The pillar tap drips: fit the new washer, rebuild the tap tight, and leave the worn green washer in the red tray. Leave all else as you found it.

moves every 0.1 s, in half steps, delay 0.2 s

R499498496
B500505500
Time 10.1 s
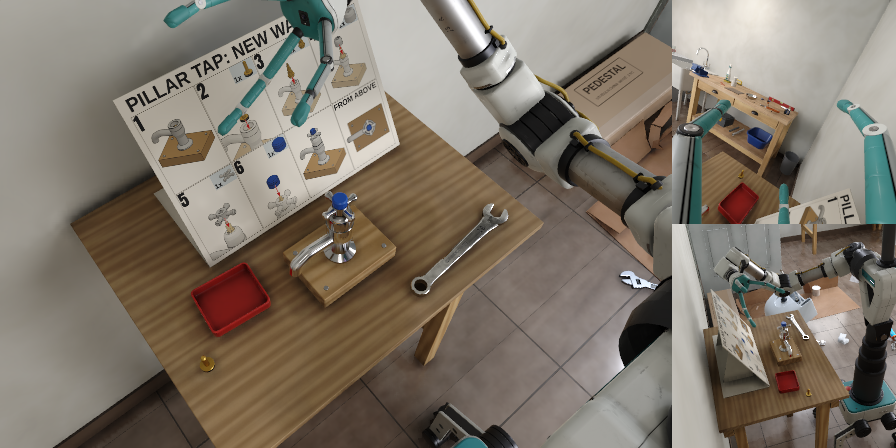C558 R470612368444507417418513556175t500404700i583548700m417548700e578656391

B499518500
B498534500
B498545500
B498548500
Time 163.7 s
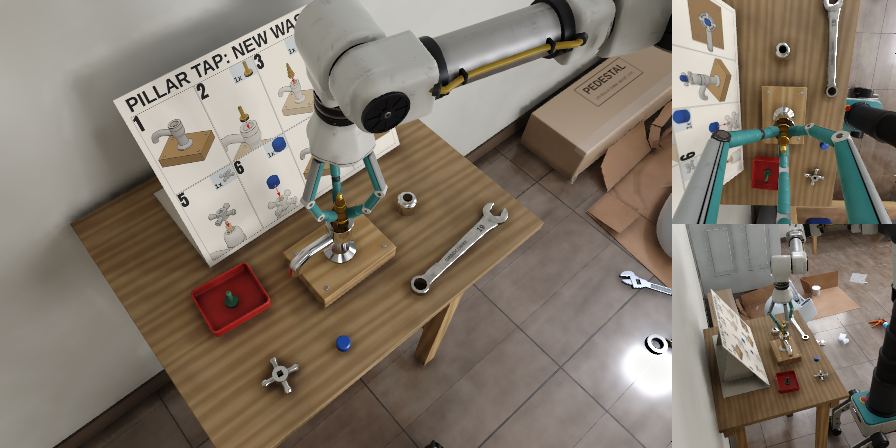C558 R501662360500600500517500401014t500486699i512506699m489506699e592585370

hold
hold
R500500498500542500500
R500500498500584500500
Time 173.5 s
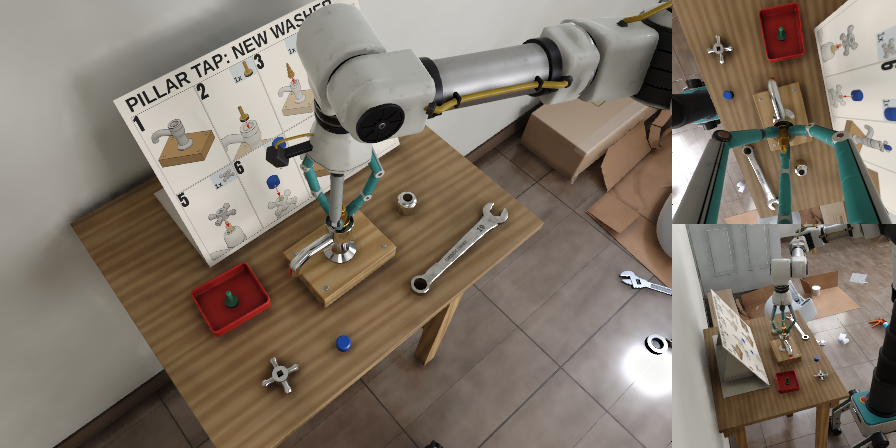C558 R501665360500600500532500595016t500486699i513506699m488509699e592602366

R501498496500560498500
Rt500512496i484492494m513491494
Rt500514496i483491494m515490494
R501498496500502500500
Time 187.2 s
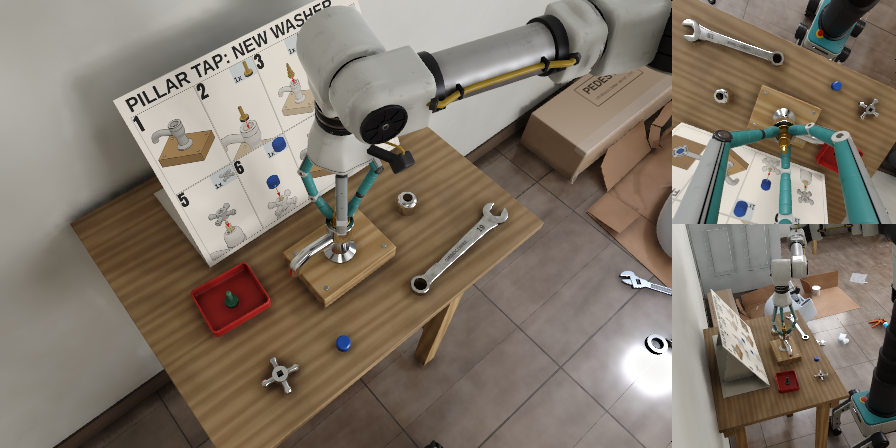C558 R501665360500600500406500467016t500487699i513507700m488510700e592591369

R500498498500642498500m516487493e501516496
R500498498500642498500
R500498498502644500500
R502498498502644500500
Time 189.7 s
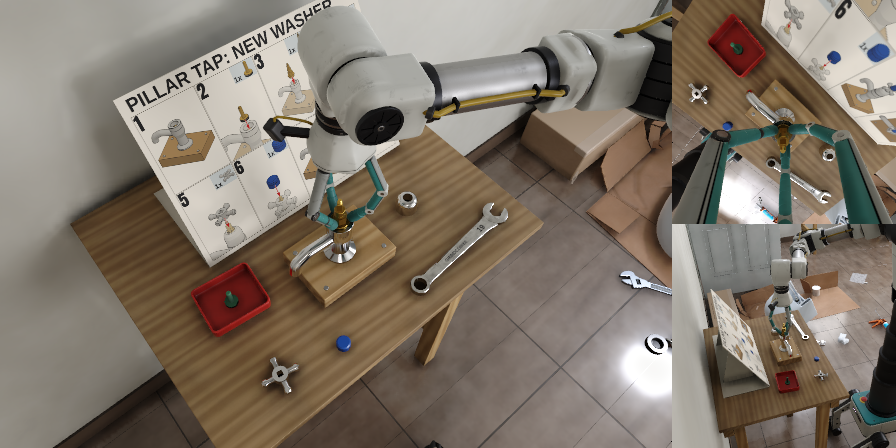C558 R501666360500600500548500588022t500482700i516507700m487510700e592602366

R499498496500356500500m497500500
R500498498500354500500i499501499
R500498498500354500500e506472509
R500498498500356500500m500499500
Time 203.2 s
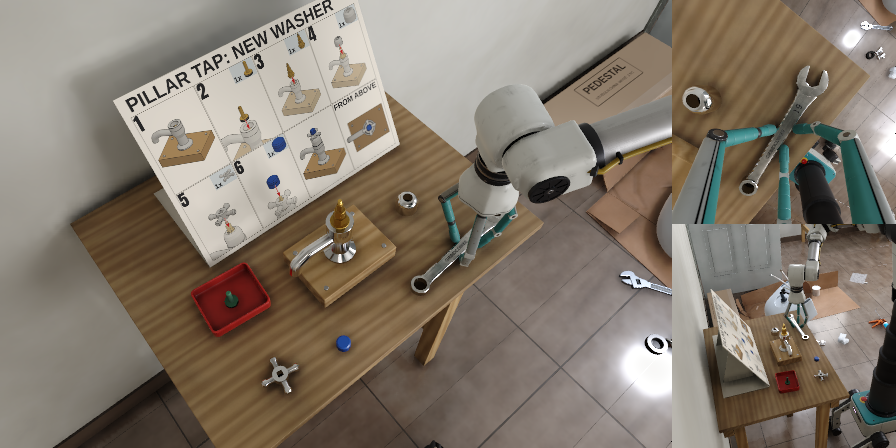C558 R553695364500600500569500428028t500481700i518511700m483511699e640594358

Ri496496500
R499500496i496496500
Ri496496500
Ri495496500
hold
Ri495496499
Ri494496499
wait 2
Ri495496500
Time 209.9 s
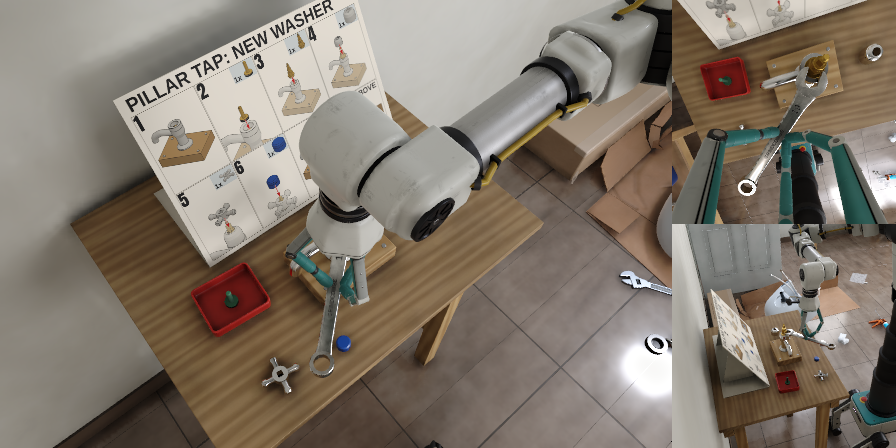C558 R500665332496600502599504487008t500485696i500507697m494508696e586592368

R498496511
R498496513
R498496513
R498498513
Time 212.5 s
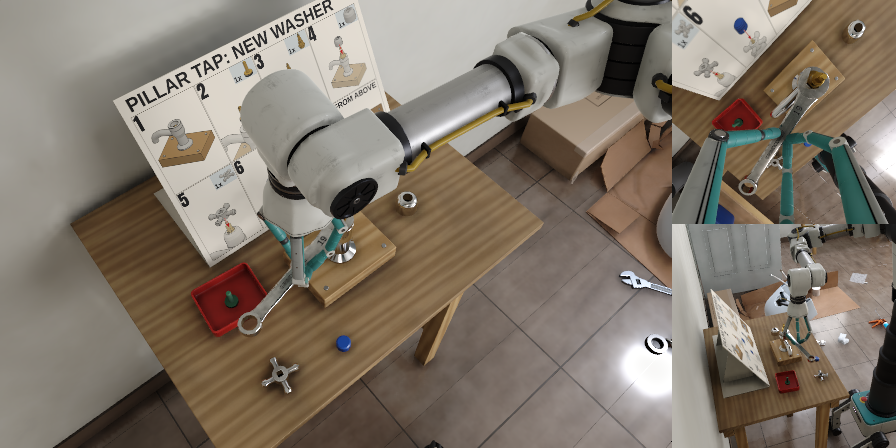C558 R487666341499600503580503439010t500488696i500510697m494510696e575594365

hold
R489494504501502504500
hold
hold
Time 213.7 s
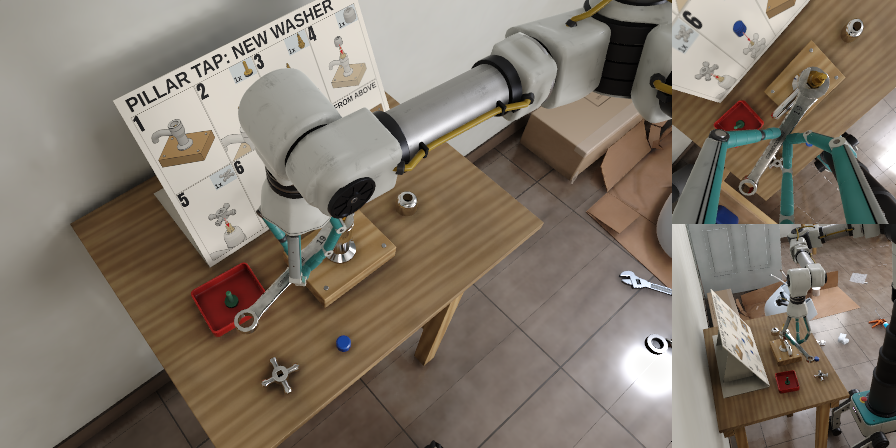C558 R488666341498600504580504440010t500488696i500510697m494510696e576594366

hold
hold
R501498496500498500500
hold
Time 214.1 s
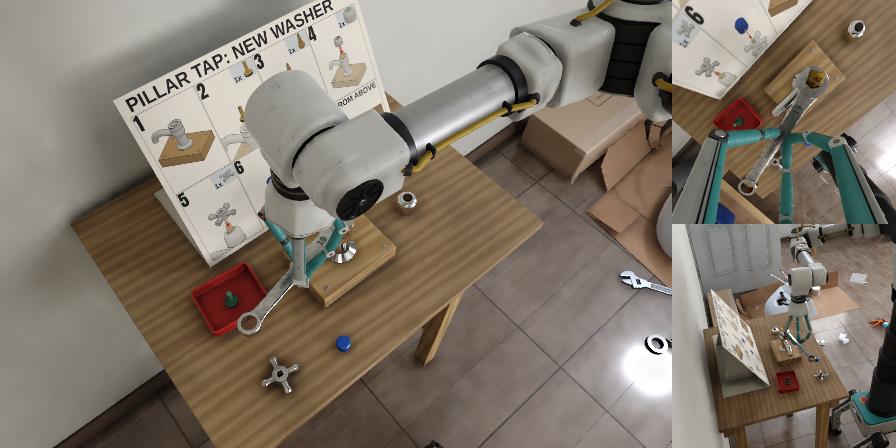C558 R488665340497600503581504442009t500487696i500509697m494509696e577594366

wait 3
R500496498500502500500
R498496498500504500500
R495496495
R494498489
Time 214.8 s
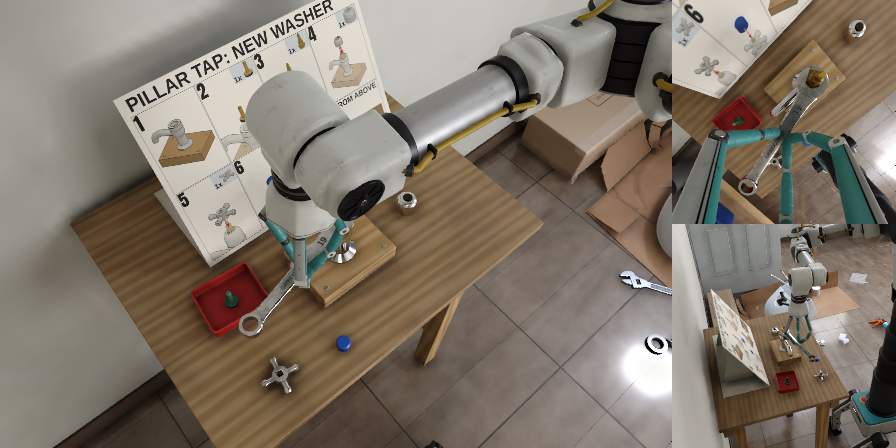C558 R488666340497600503581504442009t500487696i500509697m494509696e577594366

R493498485
R493496481
R495496481
R495496481
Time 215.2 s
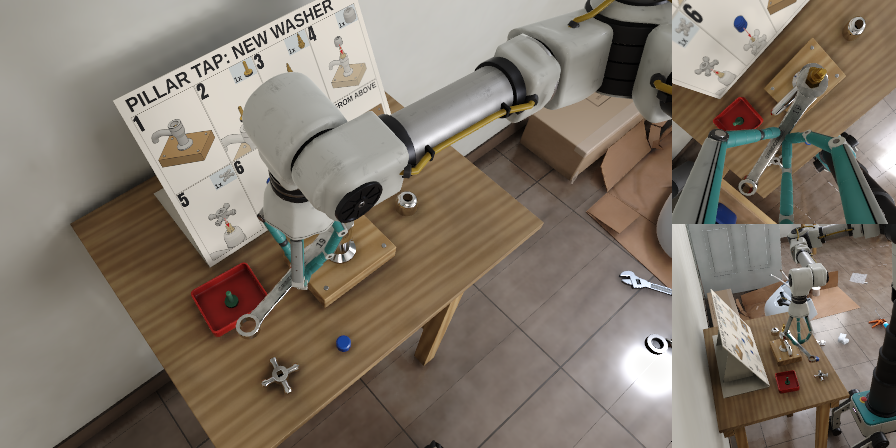C558 R488666338497600503581504441009t500487696i500509697m494509696e576594366

hold
R498498488
R499498494
hold
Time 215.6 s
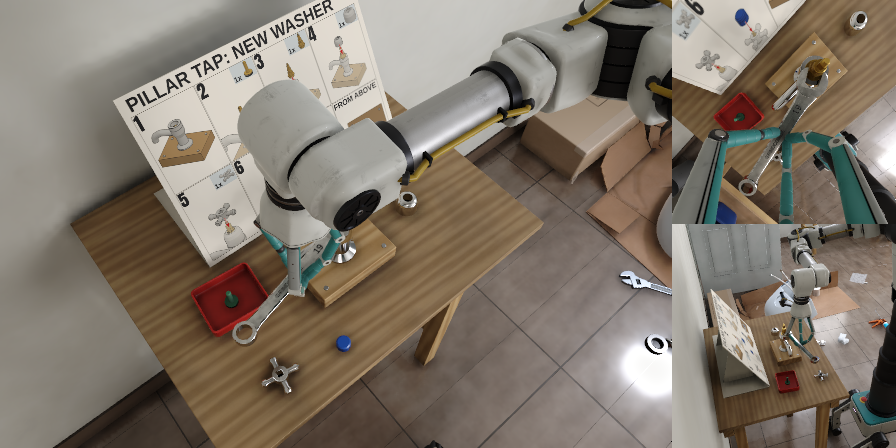C558 R487665336497600503581504441009t500487696i500509697m494509696e575594365

hold
R498496490
R495496485
R496492476
R499486472502502500500
R516484477
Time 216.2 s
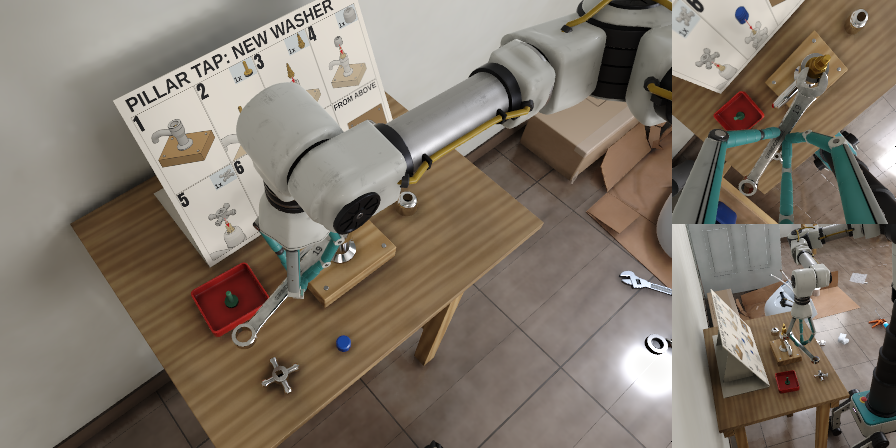C558 R487665335497600503581504441009t500487696i500509697m494509696e574594365

R536484487500502500500
R560492504500504500500
R576502517498504500500
R588512529498506498500
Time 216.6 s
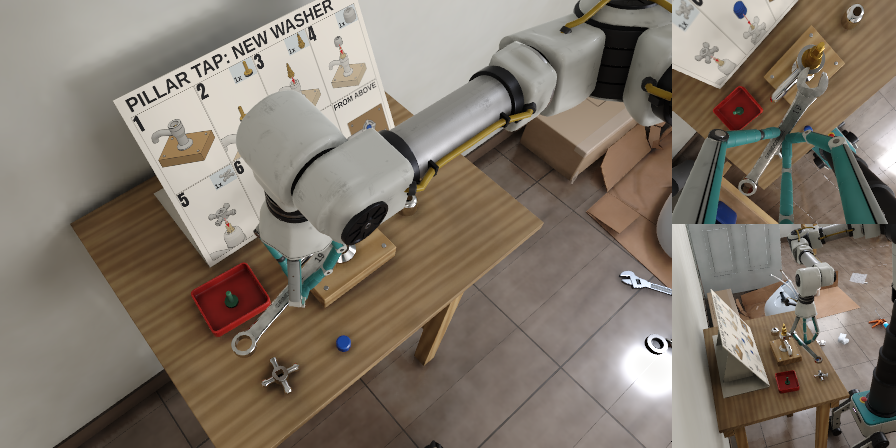C558 R489664332497600504580504440009t500487696i500508697m494509696e577594366

R598518537498506498500
R606524546498508498500
R615532551498508498500
R620538556497510496500
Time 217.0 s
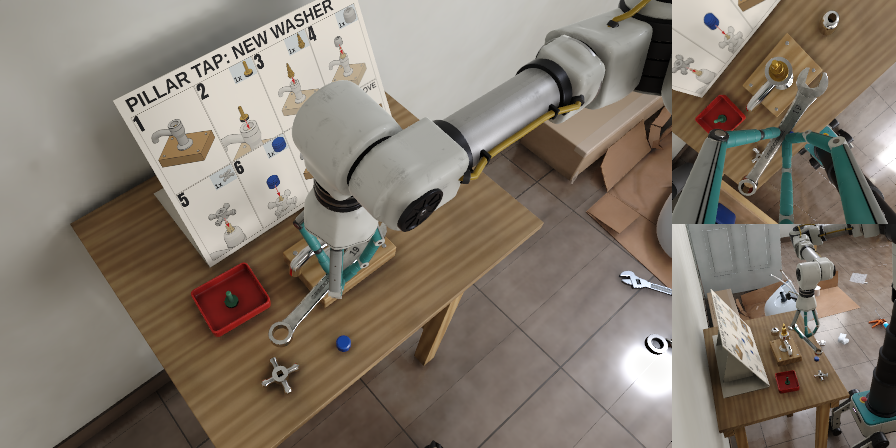C558 R504666337498600503578504438009t500487696i500508697m494509696e593595368

R624540559497510496500
R623544562499510496500
R623546562500510498500e634486474
R616550559500508498500e625480472
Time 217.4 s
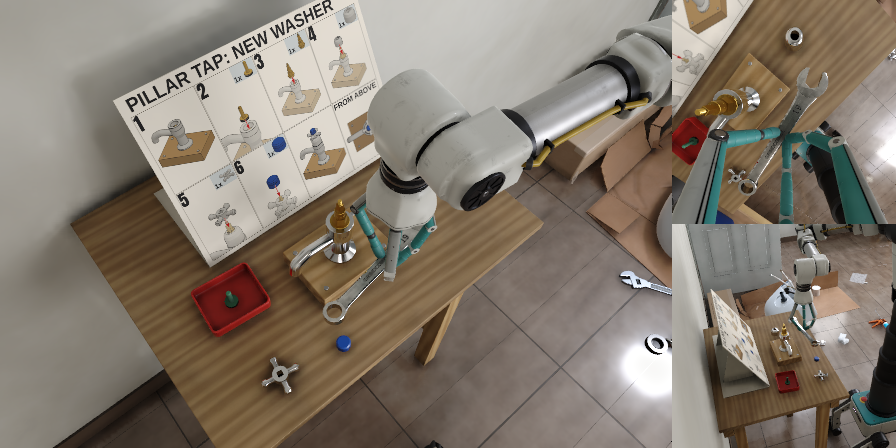C558 R523672347499600501575502434009t500487696i500508697m494509696e615595367

R607550556500508498500
R596550550500506498500
R585548544500506498500
R569548536
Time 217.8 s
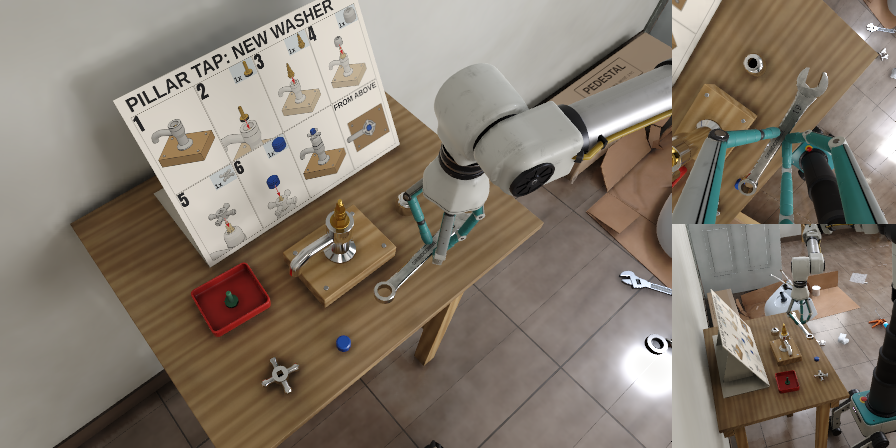C558 R541681356500600500572500430009t500487696i500508697m494509696e633592362

R556548529500504500500
R536546518
R520542509500502500500
R509534503
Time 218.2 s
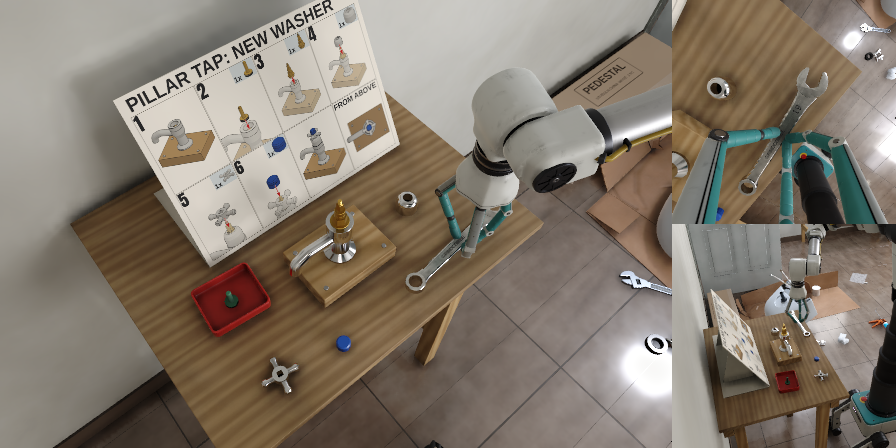C558 R552689362500600500570500429009t500487697i500508697m494509696e641592358

R502524498
hold
R500504498
hold
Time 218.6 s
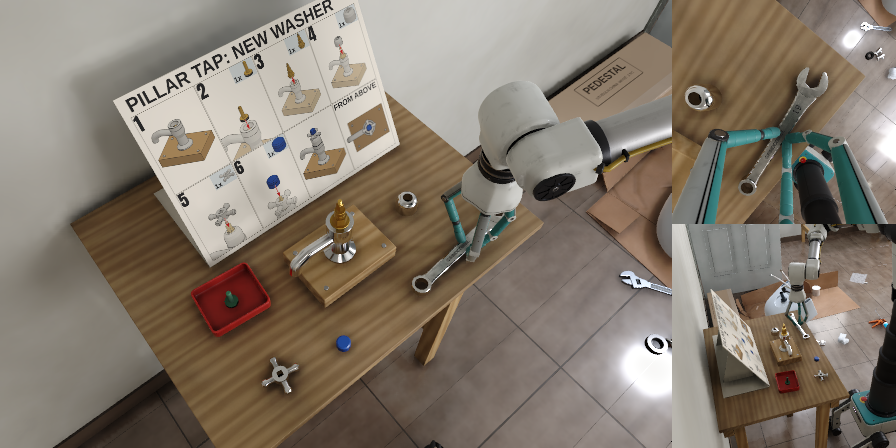C558 R554695363500600500570500428009t500487697i500508697m494509696e641594358

hold
R500500498500502500500i460470469m537473475
Rt500523490i473478481m525480485
Rt500500499i502495496m500495498
R500498498500502500500t500483503i524508502m480506504
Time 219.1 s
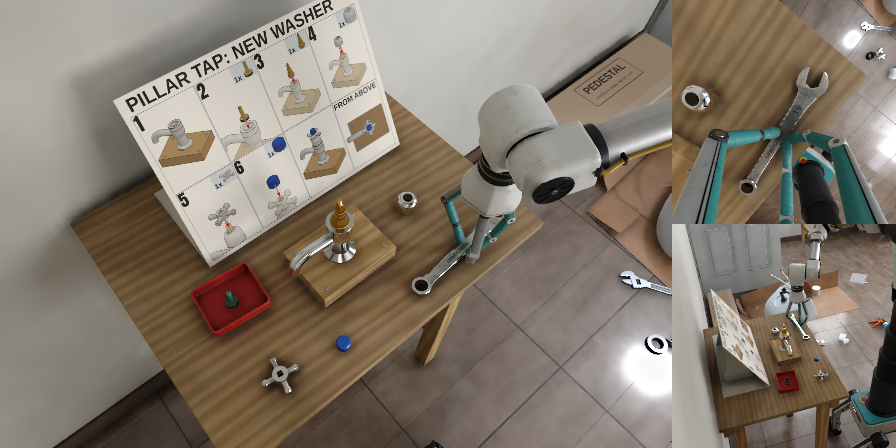C558 R554695363500600500569500428009t500487696i500509697m494509696e641594358

Rt500481504i526509503m478508504
R500494498t500480504i523509504m481509504
R499486496t500494501i509503501m494504501
R498474498502498500500t500501499i502500500m499501500
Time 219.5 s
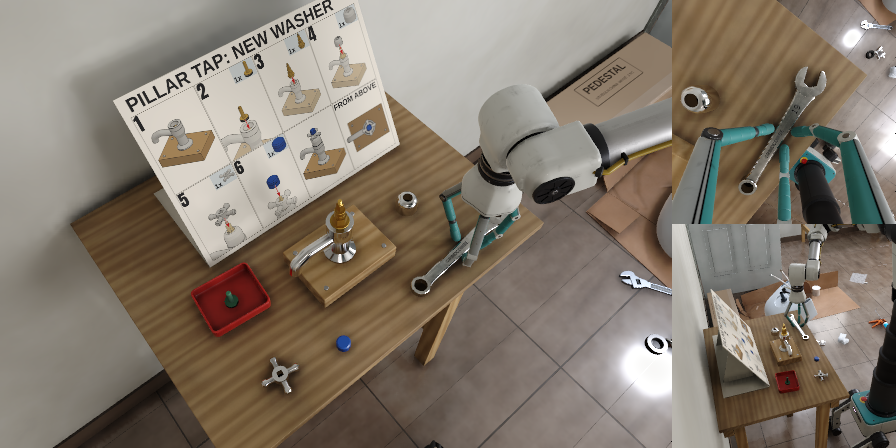C558 R554695363500600500569500427046t500469700i523515699m475514699e641594358

R489456504507498505500t500503499
R478442514514498512500
R464438527522500520500
R454442539529502527500
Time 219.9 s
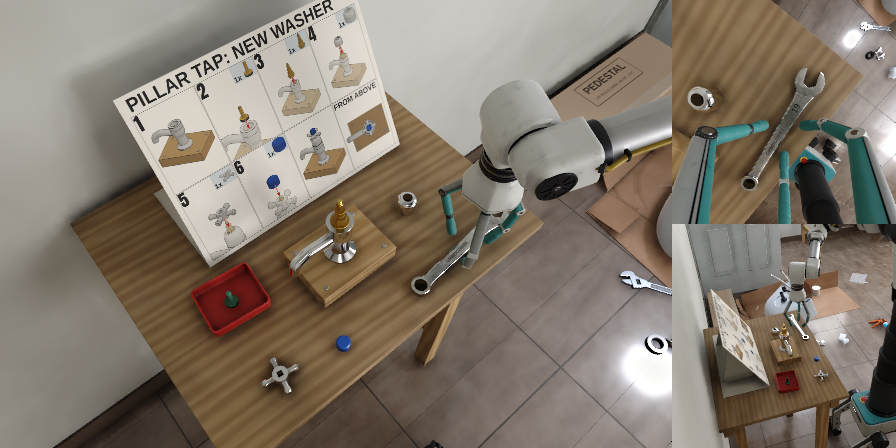C558 R553691364499600502569502428052t500467699i528517700m472516700e642592358

R447452544534504533500
R441462547537504536500
R440470549537502534500
R440480549534502533500
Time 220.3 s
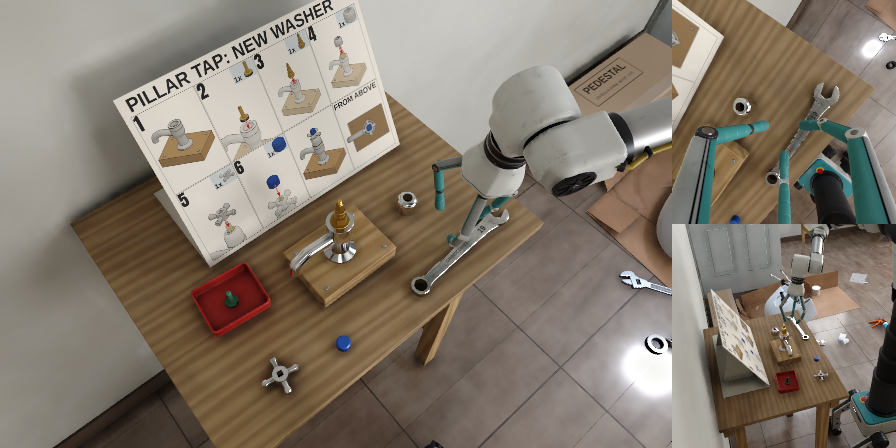C558 R545682372485597517566523429052t500467699i528516700m472516700e645591356

R443492545530502529500
R450504539525502524500
R462512527520500519500
R476516516514500512500
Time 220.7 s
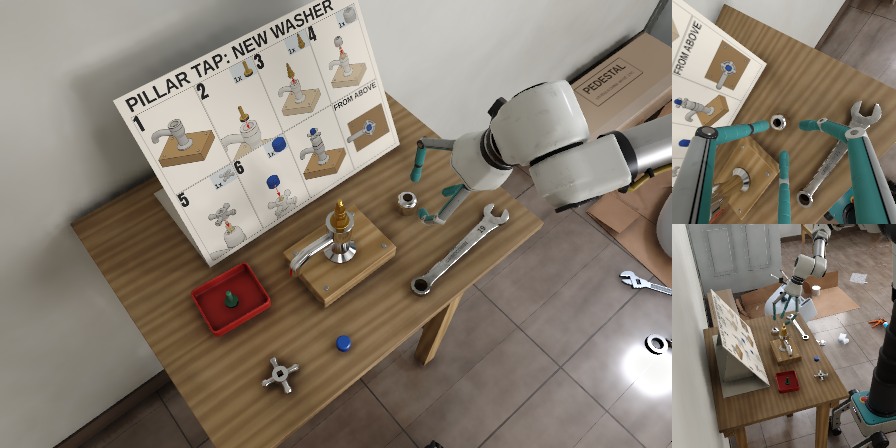C558 R535679381469589534559546434052t500467699i528516700m472516700e645595355

R487514506
hold
hold
hold
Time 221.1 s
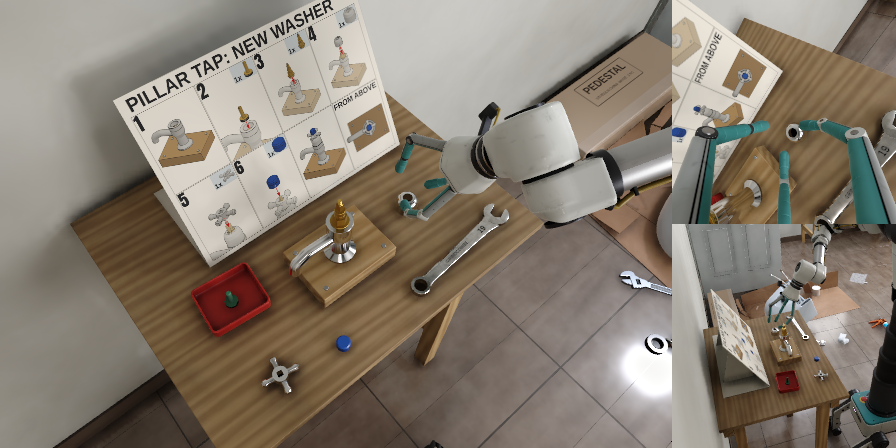C558 R531681385464584541556555438052t500467699i528516700m472516700e644598354

hold
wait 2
R502506498
R504518499
R504534499
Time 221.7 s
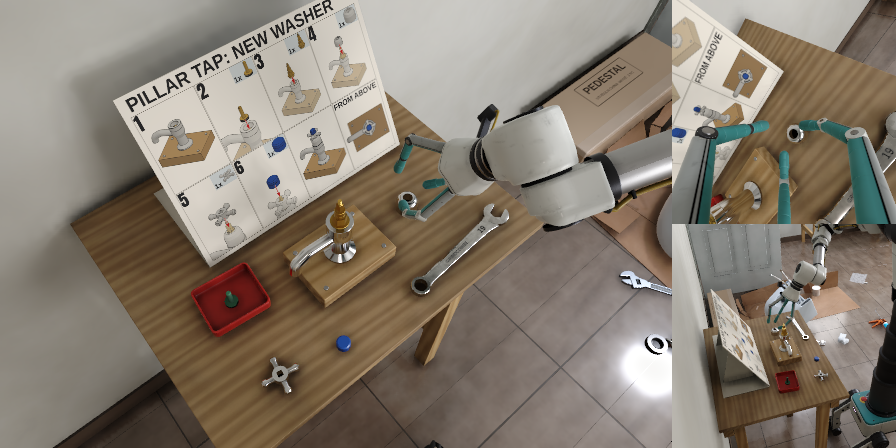C558 R530682385463584541556555438052t500467699i528516700m472516700e645598354

R502546498500500502500
R499548496
R499544496
R497532496
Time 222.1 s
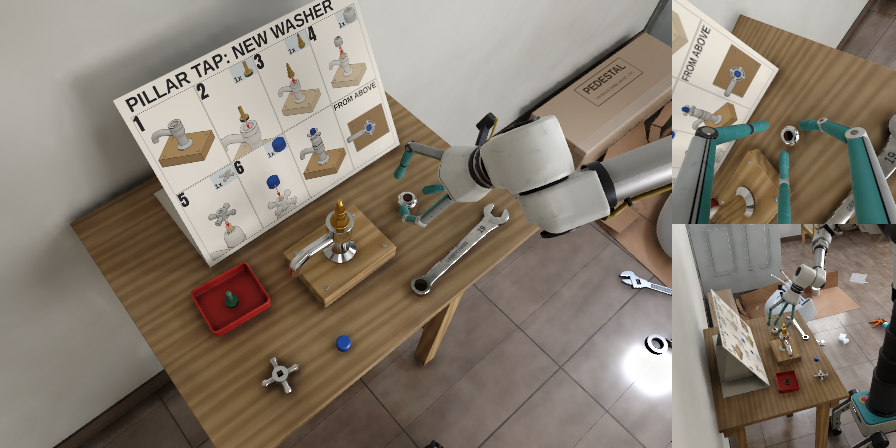C558 R531689385463583541556555438052t500467699i528516700m472516700e644601354

R500522498e496502501
hold
R500504498
hold
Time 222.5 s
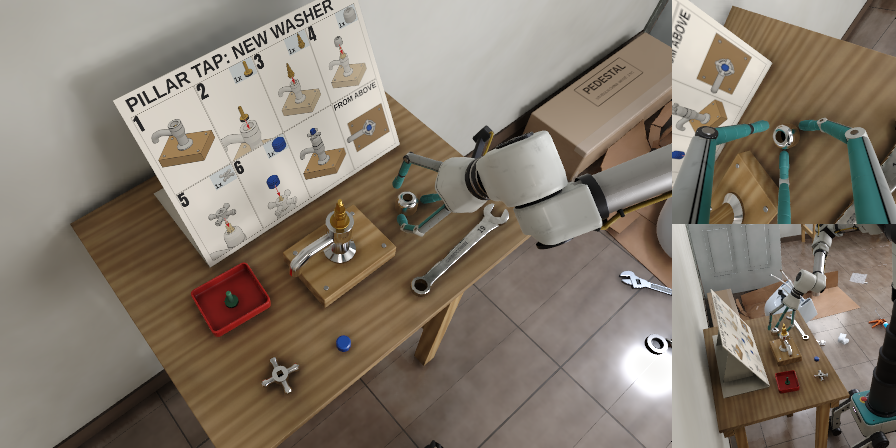C558 R531693385463583541556555438052t500467699i528516700m472516700e643602353

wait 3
Ri500501500
R500498498t500505500i496498500m504498500
hold
Rt500505500i496498500m504498500
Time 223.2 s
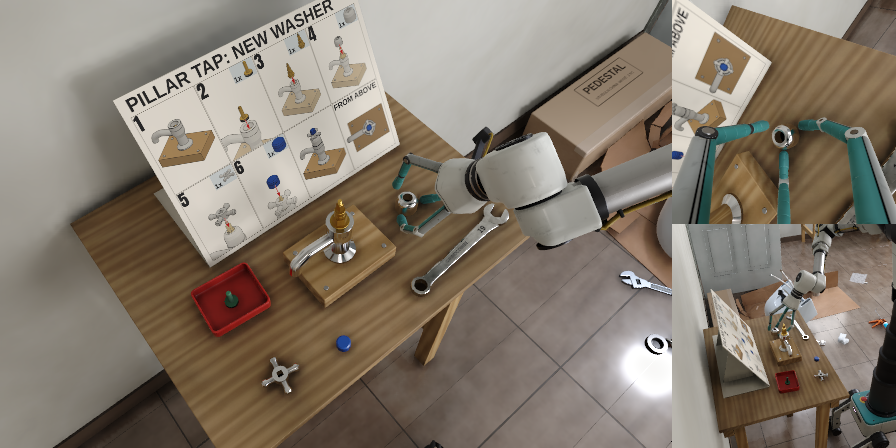C558 R531693385463583541556555438050t500469699i527515699m473515699e643602354

Rt500505500i496498500m504498500
Rt500505500i496498500m504498500
Rt500505500i496498500m504498500
Rt500501500i498499500m502499500
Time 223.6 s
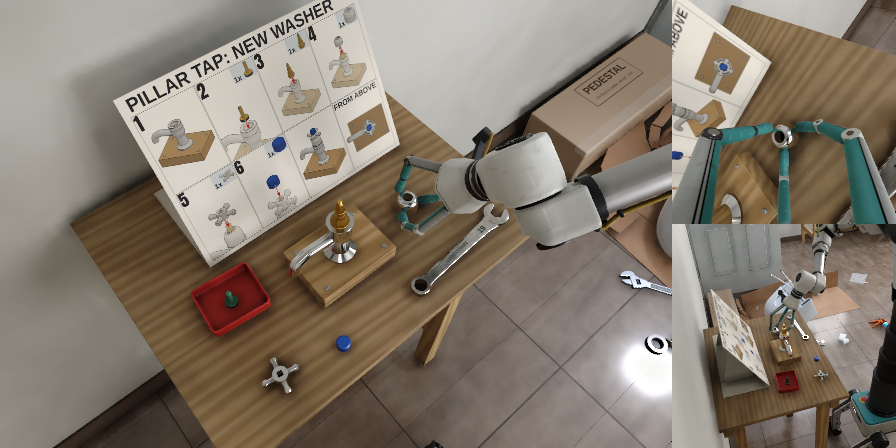C558 R531693385463583541556555438037t500476700i522512700m478513700e643602354

Rt500505498i492496497m508495497
Rt500511496i485492495m515492495
Rt500514496i482490494m518490494
R499492496
R499486496t500512497
R499470496
